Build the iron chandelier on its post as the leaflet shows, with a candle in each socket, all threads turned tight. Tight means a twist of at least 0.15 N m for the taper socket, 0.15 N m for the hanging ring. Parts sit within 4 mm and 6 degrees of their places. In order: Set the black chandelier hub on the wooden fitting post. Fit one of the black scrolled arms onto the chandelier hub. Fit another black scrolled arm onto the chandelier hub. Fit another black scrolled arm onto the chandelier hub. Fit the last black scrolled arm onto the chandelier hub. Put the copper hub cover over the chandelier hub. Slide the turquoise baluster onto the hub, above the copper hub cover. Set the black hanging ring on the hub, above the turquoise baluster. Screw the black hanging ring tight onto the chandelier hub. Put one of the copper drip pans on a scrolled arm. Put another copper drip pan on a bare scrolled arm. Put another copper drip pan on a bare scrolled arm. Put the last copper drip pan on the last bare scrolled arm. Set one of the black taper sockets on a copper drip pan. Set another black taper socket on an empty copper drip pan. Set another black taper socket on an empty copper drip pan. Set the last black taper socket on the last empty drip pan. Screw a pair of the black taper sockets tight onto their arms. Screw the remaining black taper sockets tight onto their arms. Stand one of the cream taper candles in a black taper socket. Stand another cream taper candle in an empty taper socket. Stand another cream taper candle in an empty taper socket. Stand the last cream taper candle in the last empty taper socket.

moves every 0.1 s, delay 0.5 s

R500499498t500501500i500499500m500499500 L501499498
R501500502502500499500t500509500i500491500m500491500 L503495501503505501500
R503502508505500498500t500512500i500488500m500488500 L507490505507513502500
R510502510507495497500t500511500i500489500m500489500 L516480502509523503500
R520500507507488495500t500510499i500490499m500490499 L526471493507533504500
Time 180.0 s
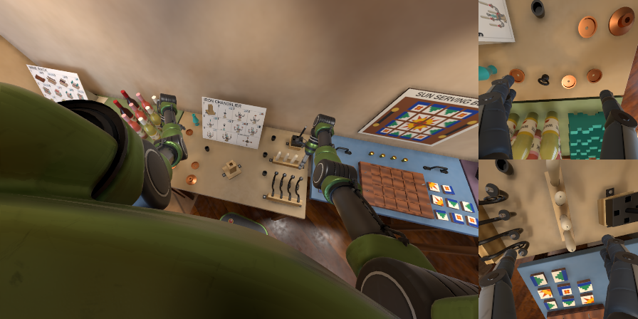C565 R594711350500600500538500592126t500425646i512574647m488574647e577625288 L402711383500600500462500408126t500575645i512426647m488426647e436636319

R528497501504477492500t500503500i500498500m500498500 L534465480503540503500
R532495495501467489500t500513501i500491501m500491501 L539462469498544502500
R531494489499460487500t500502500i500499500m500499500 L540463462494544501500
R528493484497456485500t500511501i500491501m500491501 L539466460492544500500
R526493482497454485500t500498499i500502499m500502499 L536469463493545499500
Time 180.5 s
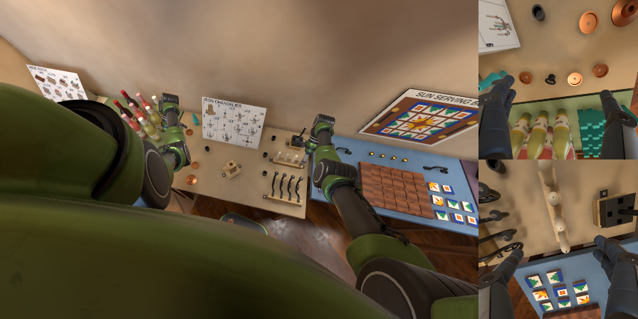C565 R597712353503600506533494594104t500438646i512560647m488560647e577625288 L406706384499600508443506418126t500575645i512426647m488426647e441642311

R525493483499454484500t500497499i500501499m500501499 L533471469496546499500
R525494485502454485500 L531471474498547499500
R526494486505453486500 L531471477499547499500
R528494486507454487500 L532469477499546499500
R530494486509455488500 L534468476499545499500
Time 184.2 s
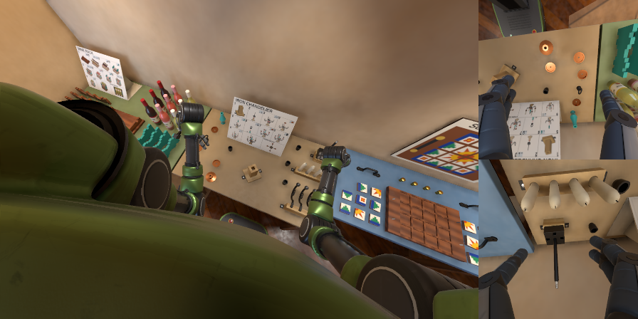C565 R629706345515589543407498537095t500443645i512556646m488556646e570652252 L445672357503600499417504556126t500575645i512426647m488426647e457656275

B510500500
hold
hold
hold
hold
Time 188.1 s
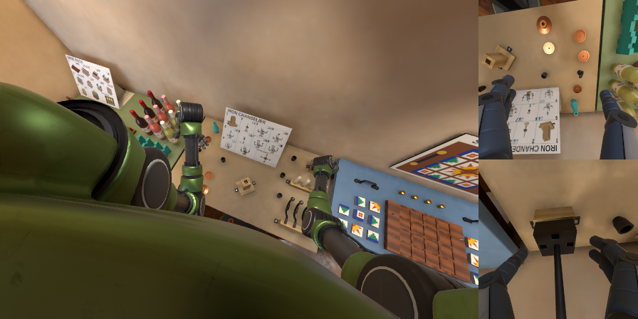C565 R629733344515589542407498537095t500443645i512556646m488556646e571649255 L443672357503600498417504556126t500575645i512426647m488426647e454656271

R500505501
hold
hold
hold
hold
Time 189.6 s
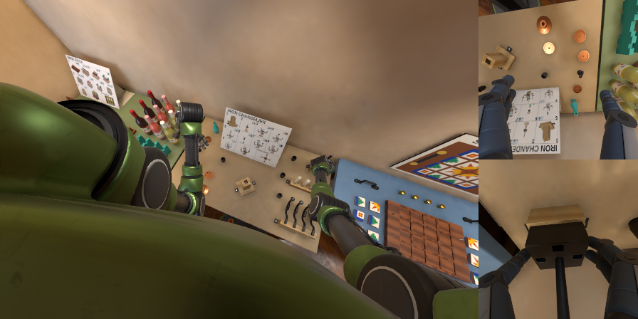C565 R631742348516589543407498537079t500452645i512547646m488547646e576643265 L443672356503600498417504556126t500575645i512426647m488426647e454656271

Rt500505500i500496500m500496500
Rt500515498i500488499m500488499
Rt500524495i500480498m500481498
Rt500526494i500479497m500479497
Rt500527494i500477497m500477497
hold
R500493499
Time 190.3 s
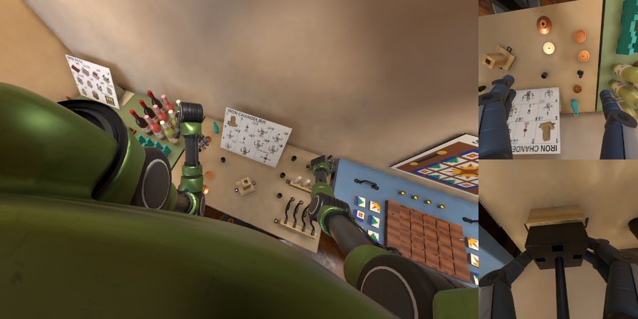C565 R631742348516589543407498537066t500459645i512542646m488542646e575643265 L443672356503600498417504556126t500575645i512426647m488426647e454656271

R500482499
R499469499
R498458500
R487453499500497500500
R471454501500494500500
R453460502501491500500
R441468504501489500500
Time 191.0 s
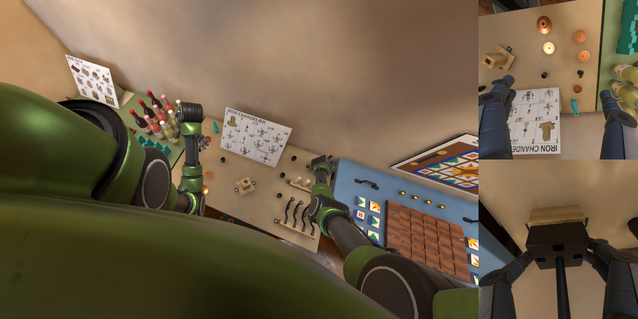C565 R631738347516589543407498537066t500459645i512542647m488542647e574645261 L443672356503600498417504556126t500575645i512426647m488426647e453656270

R434476505501488500500
R431482505501487500500
R430485505501487500500
R430488504500486500500
R430489504500486500500
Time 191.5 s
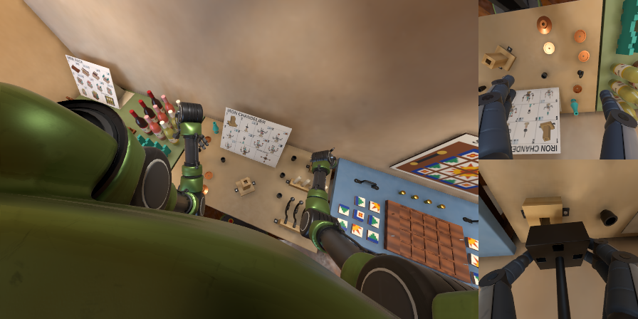C565 R618723349512589544404498530066t500459645i512542647m488542647e566651250 L443672356503600498417504556126t500575645i512426647m488426647e454656271

R430489505500486501500
R429489505501486501500
R429488505501485501500
R430488504501485501500
R430488504500486501500
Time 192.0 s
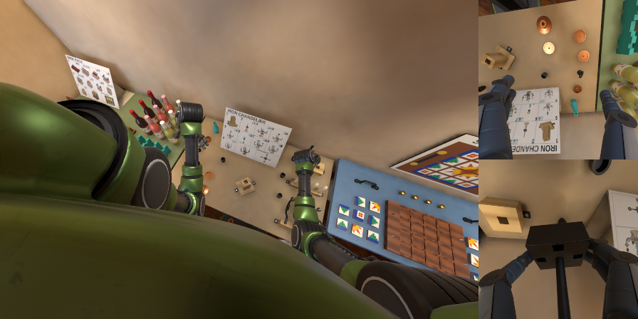C565 R590718351504589546401499511066t500459645i512542647m488542647e559654243 L443672356503600498417504556126t500575645i512426647m488426647e454656271

R430488504500486500500
R430487504500487500500
R430486504501487501500
R430485505501488501500
R431484505500488501500 L500499498
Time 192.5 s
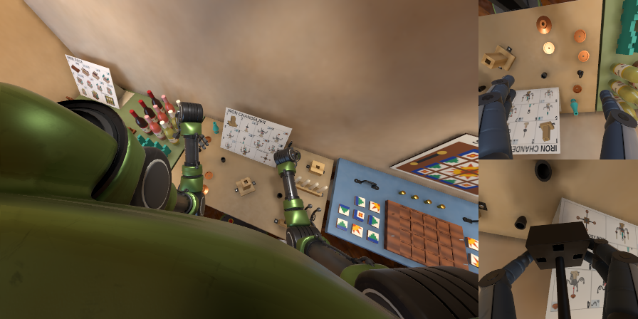C565 R561714353495589546400499491066t500459645i512542647m488542647e554654240 L443673356503600498417504556126t500575645i512426647m488426647e454656271

R431484504500489501500
R432483504500490501500
R433483504500492501500
R439484503500493500500
R448486502500495500500
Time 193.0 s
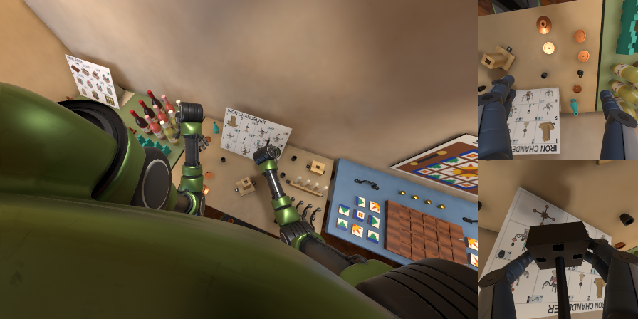C565 R532710356487589544403499474066t500459645i512542647m488542647e549653244 L443673356503600498417504556126t500575645i512426647m488426647e454656271

R463489500500496500500
R479492500
R492494499501499501500
hold
hold
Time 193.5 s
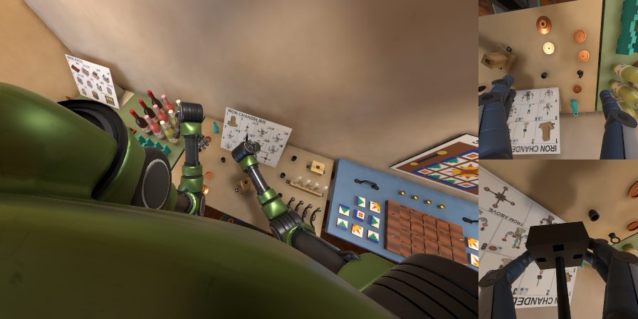C565 R506705358482589542407499463066t500459645i512542647m488542647e541650251 L443673356503600498417504556126t500575645i512426647m488426647e454656270

hold
B499500500
B491500500
B476500500
B461500500
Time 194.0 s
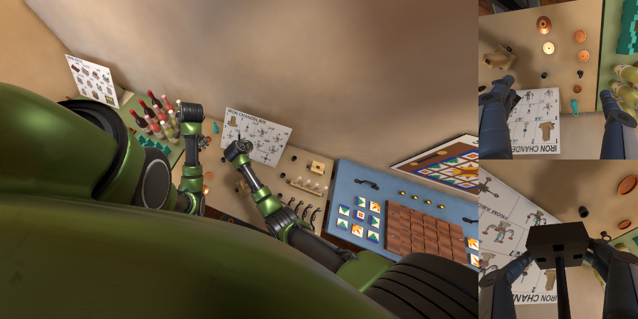C565 R501704358481588542408498461066t500459645i512542647m488542647e539649253 L443673356503600498417504556126t500575645i512426647m488426647e454656270

B452500500
B449500500
B453500501
B464500501
B480500500
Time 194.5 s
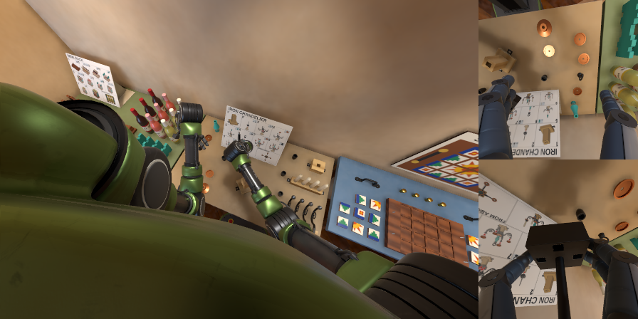C566 R500704356480589542408498461066t500459645i512542647m488542647e537649248 L442673354503600497417504556126t500575645i512426647m488426647e453655266

B495496499
B502484500
B502468500
B500458500
B499457500
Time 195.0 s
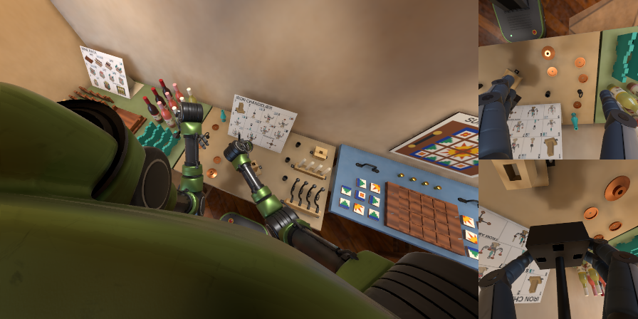C565 R502703361481588543408499461066t500459645i512542647m488542647e540649258 L444672358504600499417504556126t500575645i512426647m488426647e456656275

B499464500
B499479500
hold
hold
hold
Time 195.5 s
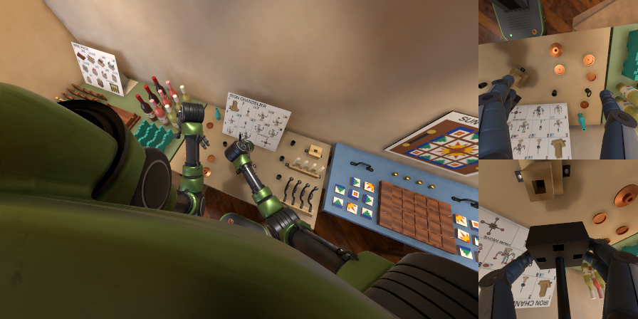C566 R501704357480588542408498462066t500459645i512542647m488542647e539649250 L444672355503600498417504556126t500575645i512426647m488426647e454656268

hold
hold
hold
hold
hold
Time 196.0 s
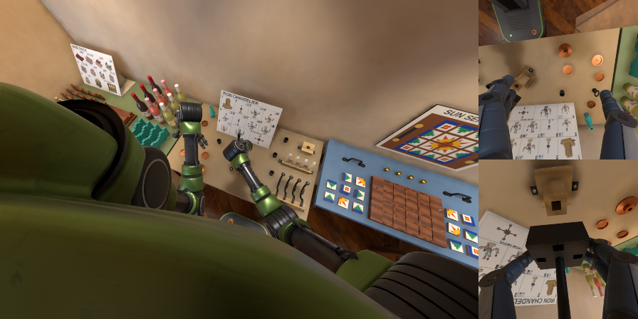C565 R501704358481589542408498461066t500459645i512542647m488542647e540649252 L443673356504600497417505556126t500575645i512426647m488426647e456656270

hold
hold
R499497499
hold
hold
